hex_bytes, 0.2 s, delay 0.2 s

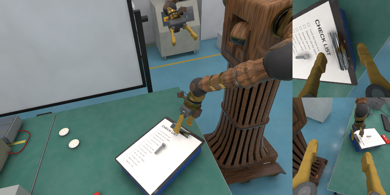R 132 416 916, 24 51 -83, -96 -1 -28, 100. L 69 660 574, -32 94 -7, 71 29 64, 72. Camera 762, -9 63 77, 99 14 0

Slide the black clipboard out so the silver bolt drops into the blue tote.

80080080080080080000080380480980080080047B
